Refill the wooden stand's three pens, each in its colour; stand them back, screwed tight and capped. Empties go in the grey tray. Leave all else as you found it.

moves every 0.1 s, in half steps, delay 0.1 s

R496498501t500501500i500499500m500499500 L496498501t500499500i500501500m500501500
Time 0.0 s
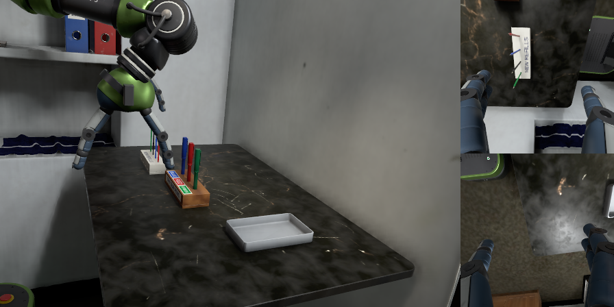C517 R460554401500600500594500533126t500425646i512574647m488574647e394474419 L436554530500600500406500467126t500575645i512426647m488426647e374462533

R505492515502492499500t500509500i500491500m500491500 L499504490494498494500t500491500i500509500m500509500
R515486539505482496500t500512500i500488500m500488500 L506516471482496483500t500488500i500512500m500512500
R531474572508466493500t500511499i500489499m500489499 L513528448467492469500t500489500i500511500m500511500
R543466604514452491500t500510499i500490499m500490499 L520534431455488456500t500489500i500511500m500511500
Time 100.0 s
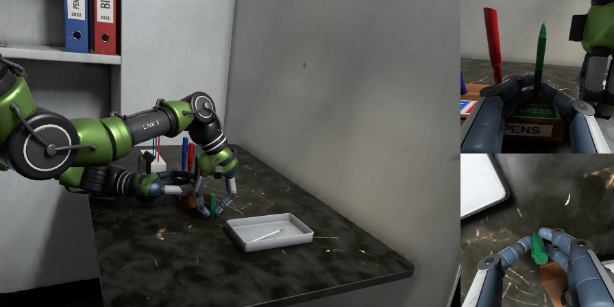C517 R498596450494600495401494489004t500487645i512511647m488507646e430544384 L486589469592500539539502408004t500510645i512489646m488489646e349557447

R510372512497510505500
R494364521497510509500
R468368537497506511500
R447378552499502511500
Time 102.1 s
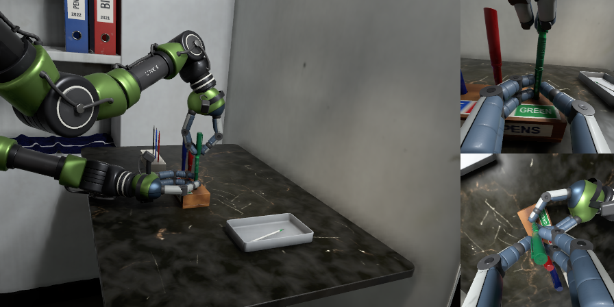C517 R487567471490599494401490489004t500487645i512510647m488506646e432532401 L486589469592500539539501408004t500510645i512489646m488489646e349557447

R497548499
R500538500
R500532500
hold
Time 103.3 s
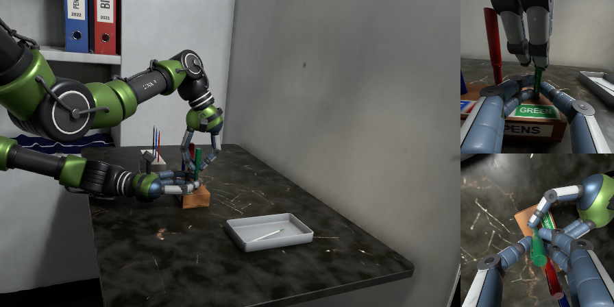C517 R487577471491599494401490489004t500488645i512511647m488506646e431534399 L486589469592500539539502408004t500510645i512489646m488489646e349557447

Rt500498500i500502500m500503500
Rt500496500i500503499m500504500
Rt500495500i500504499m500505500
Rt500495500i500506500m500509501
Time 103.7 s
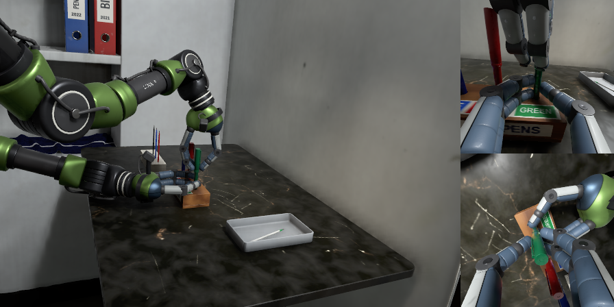C517 R487577471490599494401490489009t500485645i512513647m488509646e431534399 L486589469592500539539502408004t500510645i512489646m488489646e349557447

Rt500497500i500505500
Rm500506501
Rm500503500
R499494498
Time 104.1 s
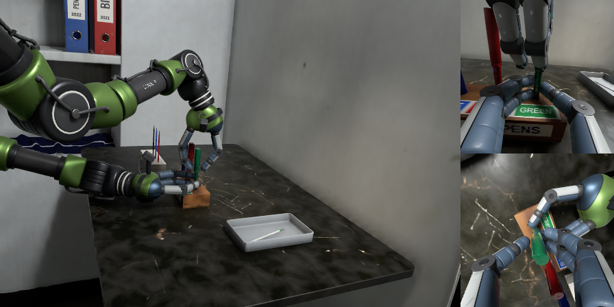C517 R487577471490599494401490489020t500481645i512519647m488517647e431534399 L486589469592500539539502408004t500510645i512489646m488489646e349557447

R499474498
R499450498
R501424497
R501410497
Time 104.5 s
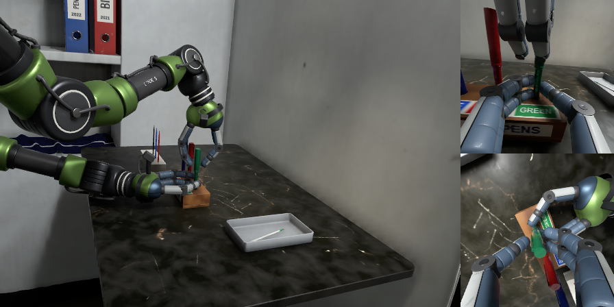C517 R487573471491599494401490489020t500481645i512519647m488518647e431534400 L486589469592500539539502408004t500510645i512489646m488489646e349557447

R501418497
R497436497
R487464492504500492500
R475484487508500487500
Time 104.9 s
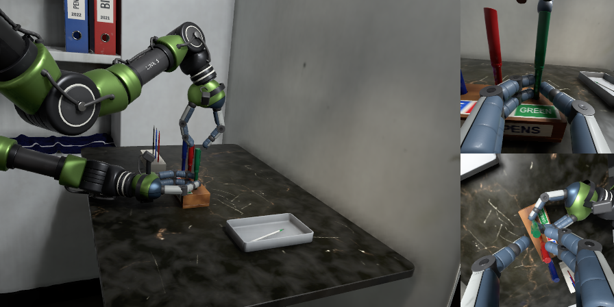C517 R487560470491599495401491489020t500481645i512519647m488518647e432531402 L486589469592500539539502408004t500510645i512489646m488489646e349557447

R470502484510500484500
R472514486508500487500
R482520489505500490500
R490526495
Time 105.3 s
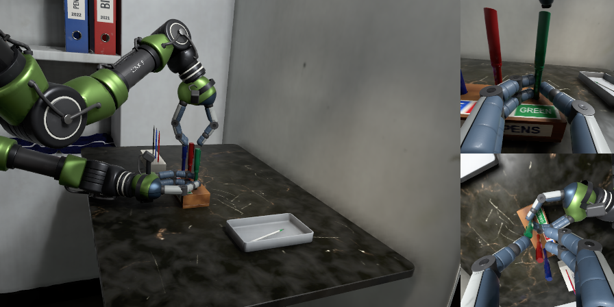C517 R483561469498600499401498489020t500481645i512519647m488518647e428536398 L485589469592500539539502408004t500510645i512489646m488489646e349557447

R495526497
R497528499
Rt500498501
R497526497
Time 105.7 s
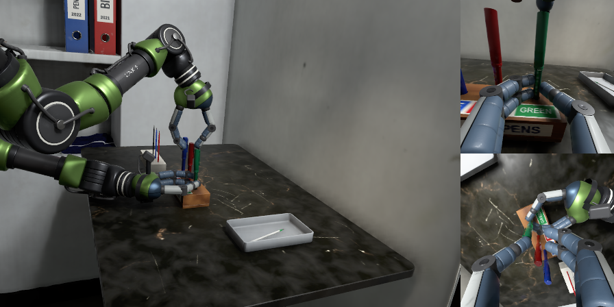C517 R482563469502600501401502489018t500484644i512519647m488518647e426538396 L485589469592499539539501408004t500510645i512489646m488489646e349557447

Rt500495503
R497520497
R499506496t500494504
R499490496t500493504
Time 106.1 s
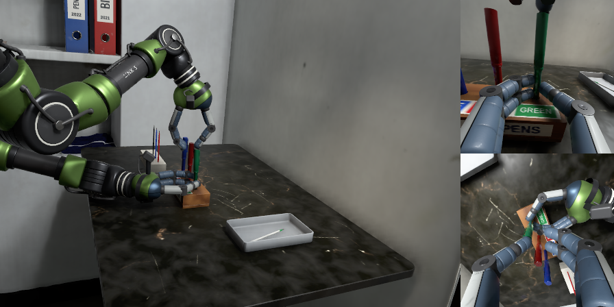C517 R482563469502600501401502489018t500483644i512519647m488518647e425538396 L485589469592499539539501408004t500510645i512489646m488489646e349557447

R503484497498500507500
R508482499498500507500t500495502
R521486506497500511500t500499500
R528494510496500514500t500502499
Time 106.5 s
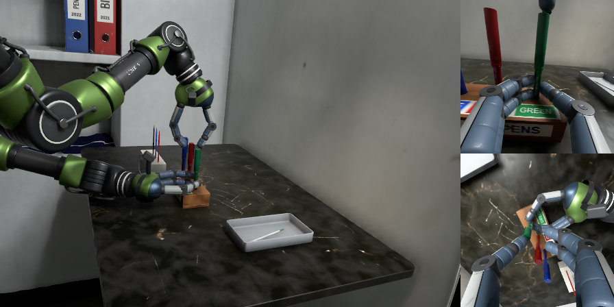C517 R483561469499600499401499489025t500477647i512519647m488518647e427537397 L486589469592500539539502408004t500510645i512489646m488489646e349557447

R529512512495500512500t500503498
R521530508497500509500
R511542503t500502499
R503542501
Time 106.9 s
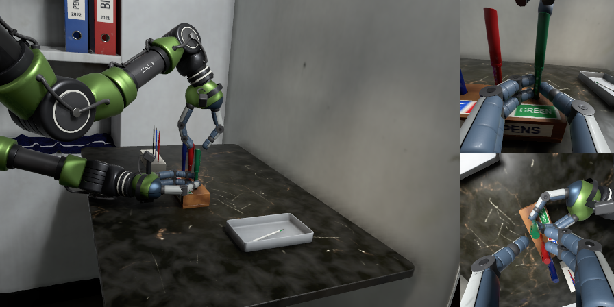C517 R487564470493600497401492489021t500480646i512519647m488518647e431533400 L486589469592500539539502408004t500510645i512489646m488489646e349557447

R500532500
hold
hold
hold
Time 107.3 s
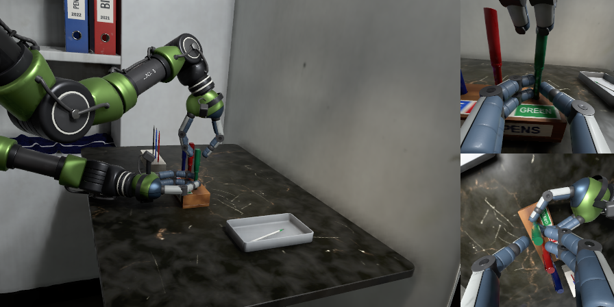C517 R487568471492600497401492489021t500480646i512519647m488518647e431534399 L486589469592500539539502408004t500510645i512489646m488489646e349557447

hold
Rt500505500i500494500m500495500
hold
Rt500505500i500494500m500495500
Rt500505500i500494500m500495500
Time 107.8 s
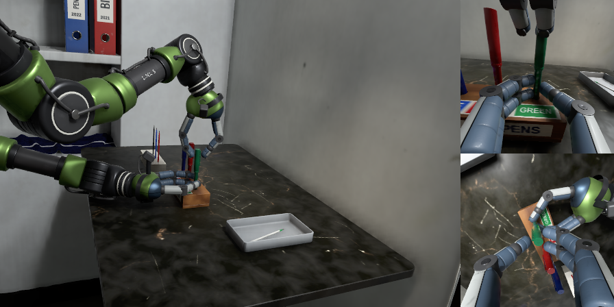C517 R487568471493600497401492489014t500484646i512515647m488515647e431534399 L486589469592500539539502408004t500510645i512489646m488489646e349557447

Rt500505500i500494500m500495500
Rt500501500i500499499m500495500
Rm500495500
Rm500495500
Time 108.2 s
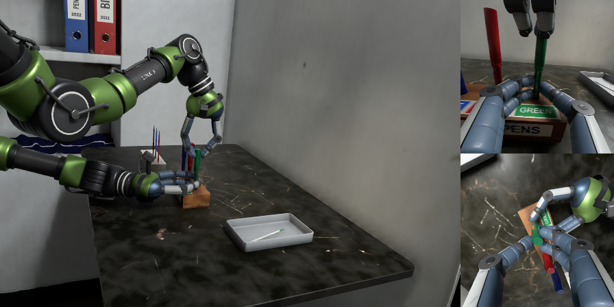C517 R487568471493600497401492489006t500487646i512512648m488510647e431534399 L486589469592500539539502408004t500510645i512489646m488489646e349557447

Rt500504499i500496499m500499499
Rt500506498i500494499m500499499
R499496498t500504498i500495499
R499490498t500503499
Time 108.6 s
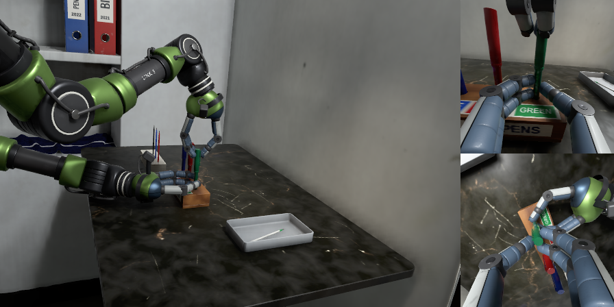C517 R487568471493600497401492489003t500489645i512512647m488506646e431534399 L486589469592500539539502408004t500510645i512489646m488489646e349557447

R499486498i500494498
hold
hold
hold
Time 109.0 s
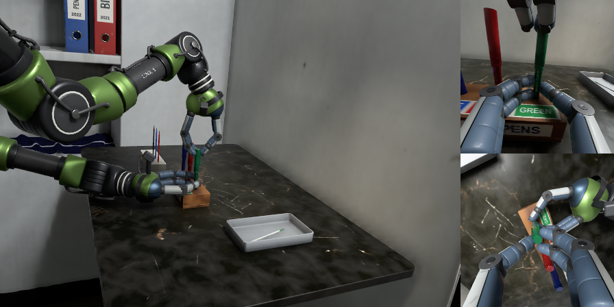C517 R487567471493600497401492489003t500489646i512512647m488506646e431534399 L486589469592500539539502408004t500510646i512489646m488489646e349557447

Rt500504499
Rt500505498m500499499
Ri500493497
Rt500505498m500498499 L497504499
Ri500492497 L497498499
Rt500503499i500496499m500499500 L497494499t500493497i500506498m500506498
Rt500499500i500501500m500501500 Lt500499500i500501500m500501500
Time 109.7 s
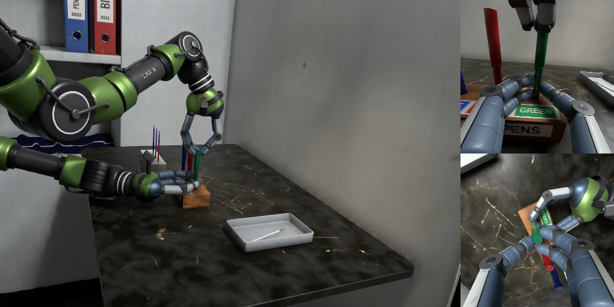C517 R487567471493600497401492489002t500489645i512512647m488504645e431534399 L486588469592500539539501408004t500510646i512489646m488489646e349557447

Rt500498500i500502500m500503500 Lt500501500i500498500m500498500
Rt500497500i500503500m500504500 Lt500502500i500497500m500497500
Rt500496500i500504500m500505501 Lt500503500i500496500m500496500
Rt500493500i500506499m500510501 Lt500506499i500496500m500495500
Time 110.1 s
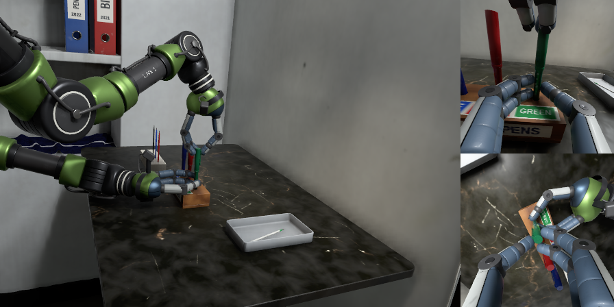C517 R487567471493600497401492489007t500487645i512515648m488507645e431534399 L485588469592500539539500408009t500513646i512487646m488487646e348557447

Ri500504499m500509501
Rm500507501
Rm500504501 Lt500501500
Lm500499500
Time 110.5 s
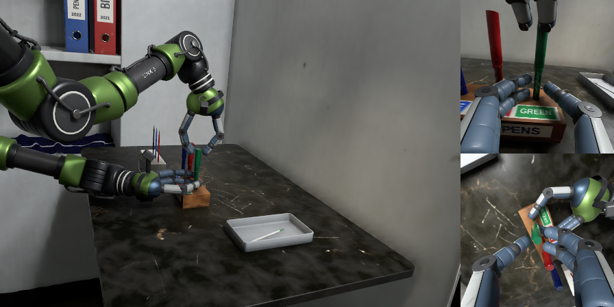C517 R487567471493600497401492489019t500481645i512519647m488516646e431534399 L485588469592500539539500408018t500518645i512484646m488483646e348557447

R497488499t500499500m500503500 L492496494
R497468503 L477492488
R490454520 L460486487
R476456552497500499500 L450478495501502496500m500501500
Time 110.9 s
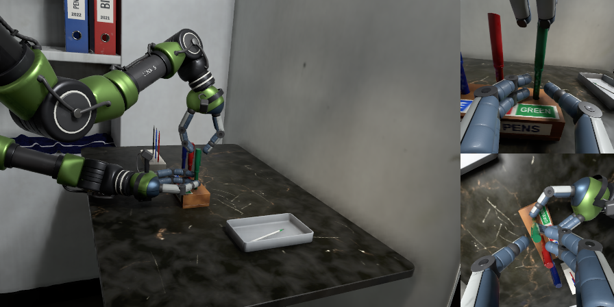C517 R487565471492600497401492489022t500480646i512519647m488519646e431534400 L484588468592500539539500408018t500518645i512483646m488482646e347557447

R467466569 L449476516500502494500
R469480573497500497500 L449482545500502494500
R476488556 L454498559
L460512553501500502500
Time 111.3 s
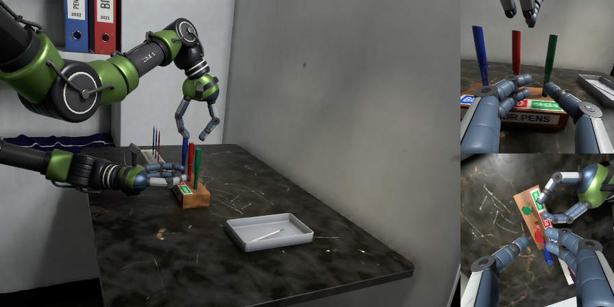C517 R483560481493600496401493489022t500480646i512519647m488520646e431527407 L476585472592498538538499408018t500518645i512483646m488483646e341555444

R492496513 L469520535500498506500
L480516517
L490508507
hold
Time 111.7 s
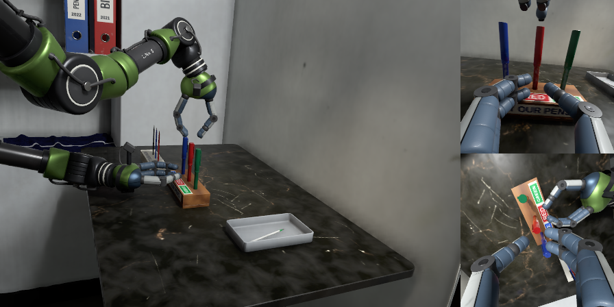C517 R482559484494600496401493489022t500480646i512519647m488520646e430525410 L472587478592500539539500408018t500518645i512483646m488483646e340555440

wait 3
R499498496
R499502496 L501498497
R496518495 L514498504
R496538495 L529498512
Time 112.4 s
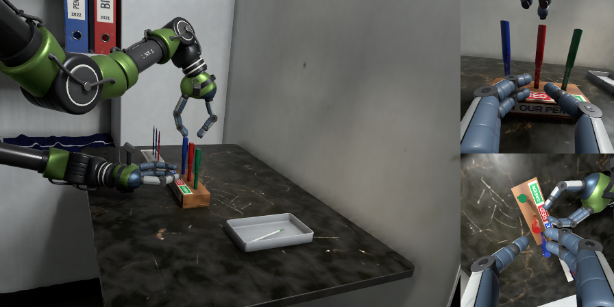C517 R482559484494600496401494489022t500480646i512519647m488520646e430525410 L471587478592500539539500408018t500518645i512483646m488483646e340554439

R496558495498500501500 L536498516
R496568495 L536498516
R497568497 L533498513
R497562497 L526498511
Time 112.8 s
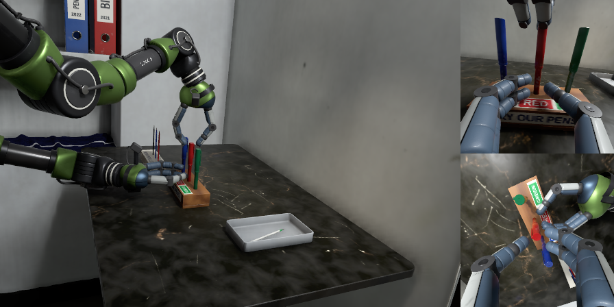C517 R481566484494600495401493490022t500480646i512519647m488520646e430526409 L476587480592500539539500408018t500518645i512483646m488483646e345556441

R497550497 L519498507
R499540496
R499526498502500499500
hold
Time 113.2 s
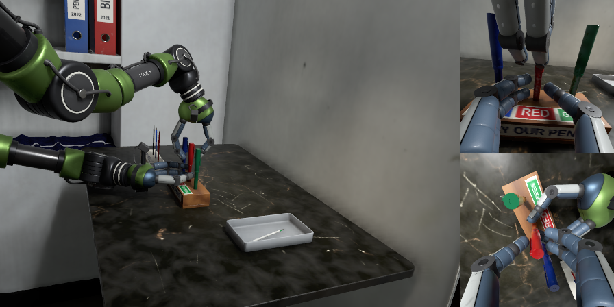C517 R481575484494600495401493489022t500480646i512519647m488520646e429528407 L480587481592500539539500408018t500518645i512483646m488483646e348557443

hold
hold
hold
Lt500495500i500504500m500504500
hold
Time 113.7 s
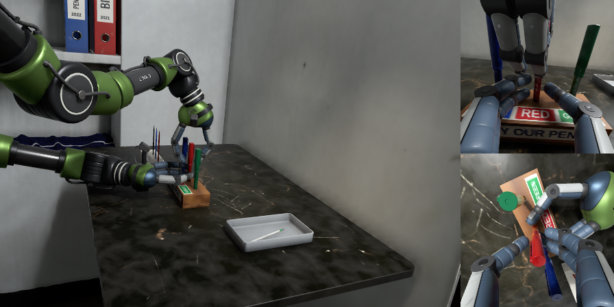C517 R481577484494600495401493490022t500480646i512519647m488520646e429528407 L480587482592500539539500408018t500518645i512483646m488483646e348557443

Lt500495500i500504500m500504500
Lt500495500i500504500m500505500
Lt500495500i500504500
Lt500501500i500500501m500505500
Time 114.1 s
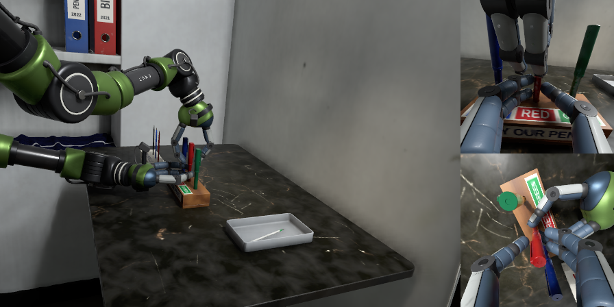C517 R481577484494600495401493490022t500480646i512519647m488520646e429528407 L480587482592500539539500408008t500513645i512487647m488487647e348557443

Lt500498499i500502499m500501499
hold
L499504496t500495499i500503499m500501499
L499512496i500502500
